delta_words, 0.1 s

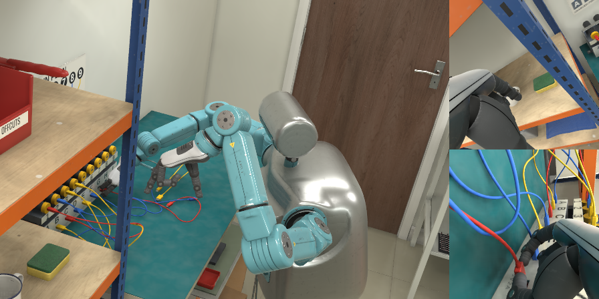R -258 1123 1765, -59 79 18, -28 0 -96, 4, tips 18 33 107, 22 58 108, 6 45 62. L -13 727 1175, 0 100 0, 100 0 9, 72, tips 15 12 123, 16 -105 124, 6 -44 74. Base. Camera 1938, 7 46 89, 99 -14 0

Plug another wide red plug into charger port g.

R left 2 down 1 away 1 close 4t501517491i499484489m500500500 L left 1 open 1t500500500i500500500m500500500 B500500500
